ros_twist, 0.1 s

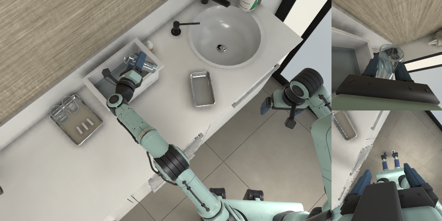R 297 13 317, 0 0 -100, 0 -100 0, 94. L 525 507 213, 95 -24 -19, 0 -62 79, 45. Camera -80 378 1343, 33 1 -94, 5 -100 1

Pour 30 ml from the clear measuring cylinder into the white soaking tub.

right_twist: {linear: {x: 0.000, y: 0.000, z: 0.000}, angular: {x: 0.00, y: 0.00, z: 0.00}}
right_gripper: {position: 0.094}
left_twist: {linear: {x: 0.000, y: 0.000, z: 0.000}, angular: {x: 0.00, y: 0.00, z: 0.00}}
left_gripper: {position: 0.040}
